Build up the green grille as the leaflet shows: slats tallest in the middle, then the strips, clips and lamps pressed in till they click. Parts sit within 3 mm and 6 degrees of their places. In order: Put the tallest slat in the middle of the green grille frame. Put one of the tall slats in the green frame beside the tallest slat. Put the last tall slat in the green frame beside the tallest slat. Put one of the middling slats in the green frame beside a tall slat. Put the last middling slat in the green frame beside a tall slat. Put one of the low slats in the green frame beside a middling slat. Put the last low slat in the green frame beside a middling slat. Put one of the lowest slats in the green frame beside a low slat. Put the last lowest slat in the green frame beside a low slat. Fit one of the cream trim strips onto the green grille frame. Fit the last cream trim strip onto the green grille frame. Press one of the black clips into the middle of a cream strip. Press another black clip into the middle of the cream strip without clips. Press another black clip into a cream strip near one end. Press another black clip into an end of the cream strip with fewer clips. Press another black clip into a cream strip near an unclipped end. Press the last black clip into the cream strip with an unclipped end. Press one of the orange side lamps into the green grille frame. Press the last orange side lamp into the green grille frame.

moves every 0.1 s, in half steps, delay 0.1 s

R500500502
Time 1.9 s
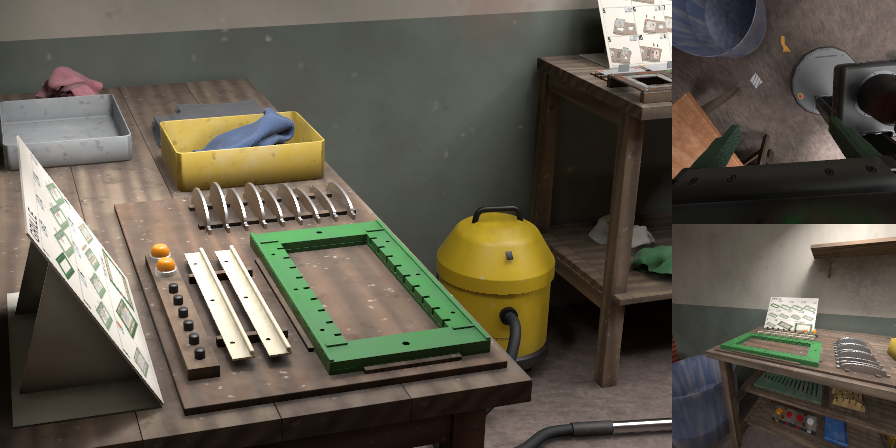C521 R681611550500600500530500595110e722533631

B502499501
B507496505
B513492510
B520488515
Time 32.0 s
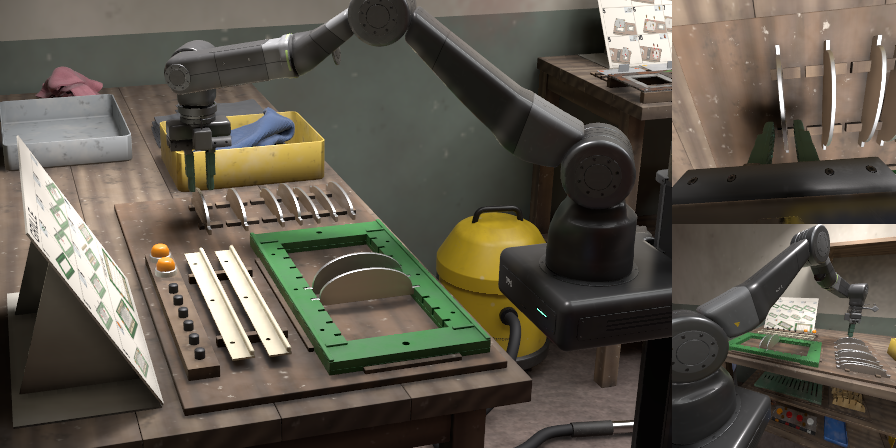C521 R437671735500600500595500530023e518581703

R501538498
R503524499
R503508499
R503500499
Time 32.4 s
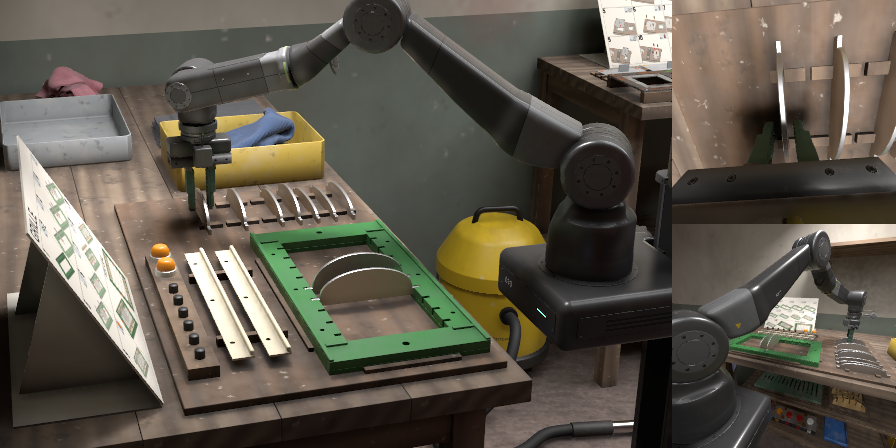C521 R436678735500600500595500530023e516584703

hold
R503498499500500500477
hold
hold
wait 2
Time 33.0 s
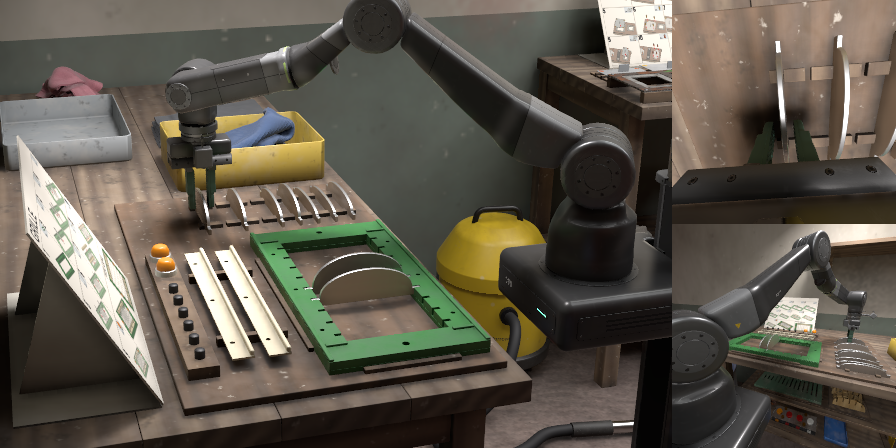C521 R436678735500600500595500530023e516584703

hold
R501496498
R501486498
R503472499
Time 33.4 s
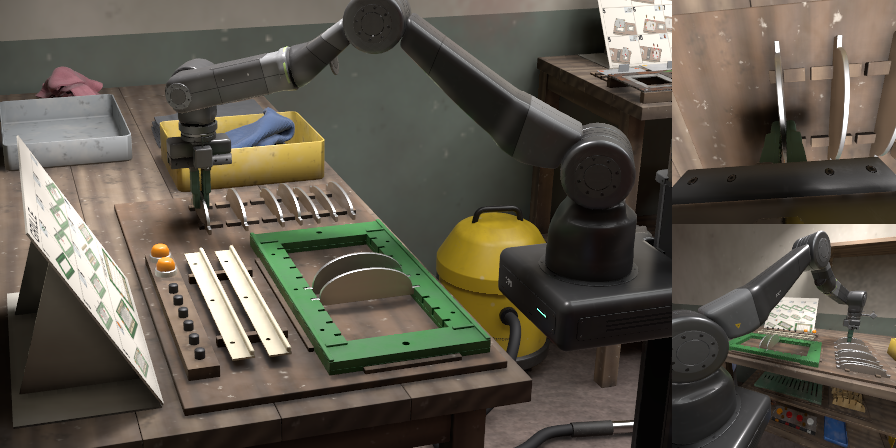C521 R436678735500600500595500530006e516584703

R503458499
R503450497
R511452489
R519460480500496500500
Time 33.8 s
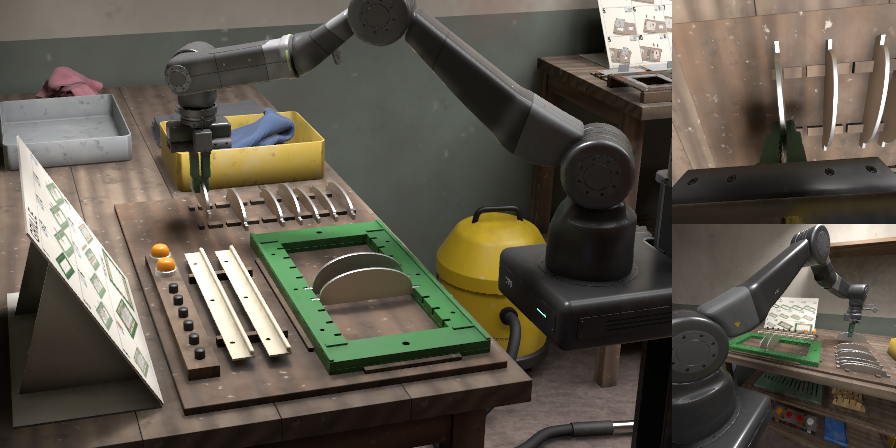C521 R437669735500600500595500530006e518581703

R536472465500482500500
R550484454500470500500
R555490447502464501500
R556494445501462498500
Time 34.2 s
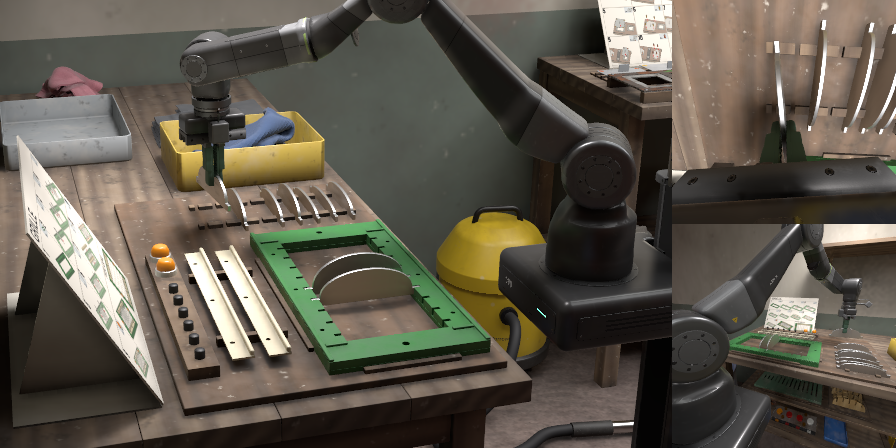C521 R445664727499600500589500545006e525571699

R556498445501462498500
R557500448500464500500
R557500448500464500500
R555500447500464500500
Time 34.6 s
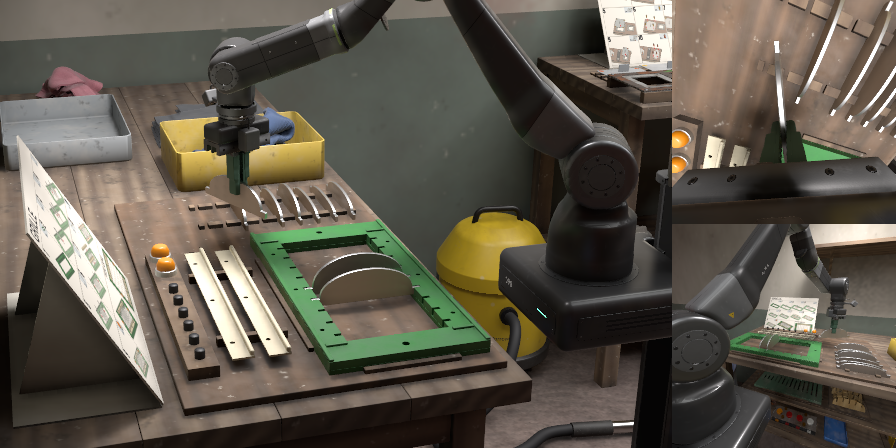C521 R457664715500600500572500569006e534561692

R556502445500462500500
R556502445500462500500
R555500447498464499500
R555500447498464499500
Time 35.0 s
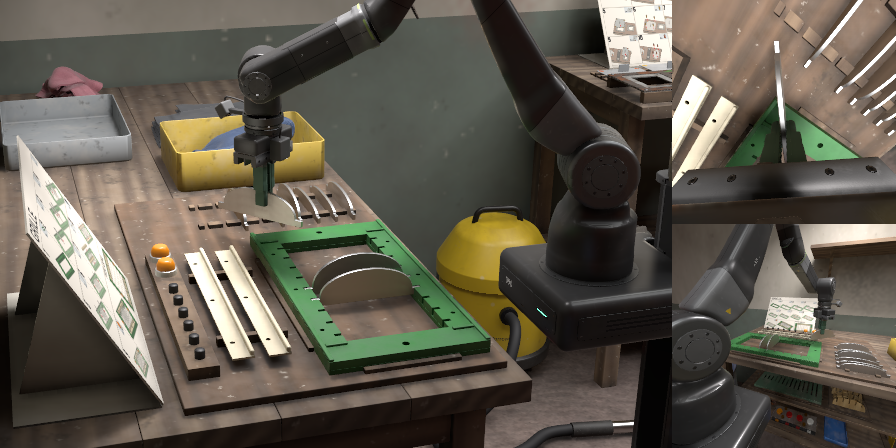C521 R469665703499600500549500587006e542554687

R557502448500464500500
R555502447500462500500
R555500447500462500500
R555502447501464498500
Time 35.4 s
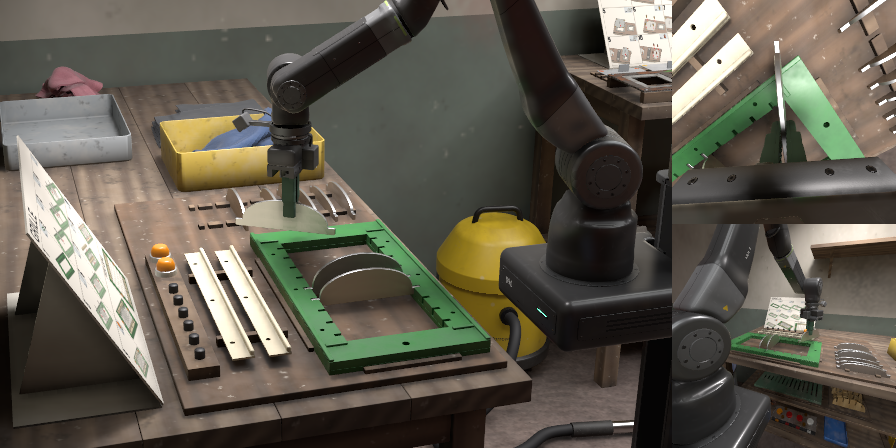C521 R481666692500600500522500598006e550548681

R557502448500464500500
R557502448500464500500
R557502448500462500500
R555504447498464499500
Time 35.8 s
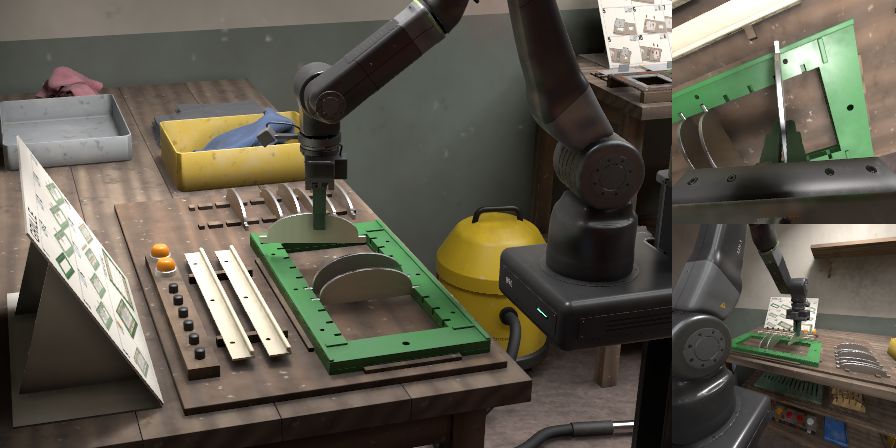C521 R493667680499600501494499600006e559544677

R555506447498468499500
R553510451500474500500
R542512461500486500500
R529512473
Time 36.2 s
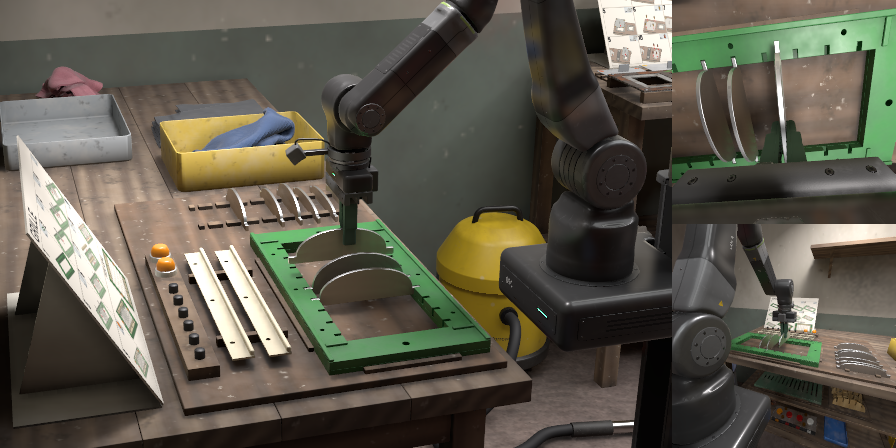C521 R505669669499600500471499596006e566541672

R514508487
hold
hold
hold
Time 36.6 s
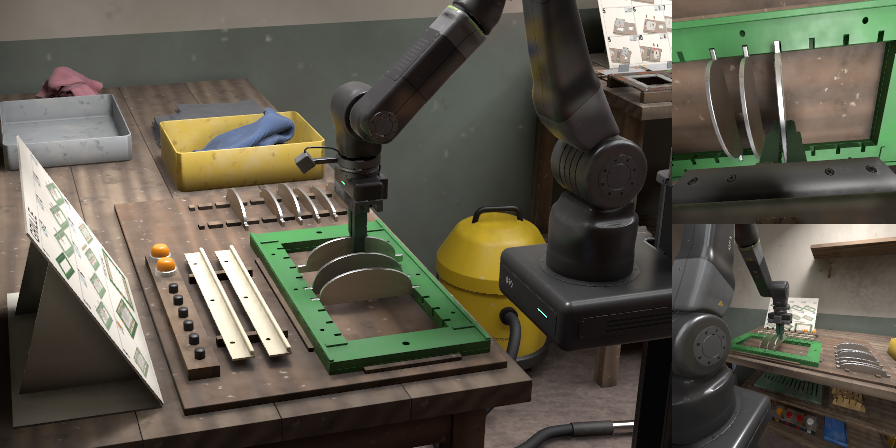C521 R507671666500600500471500596006e567541670

hold
hold
R501500503
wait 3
R500504500
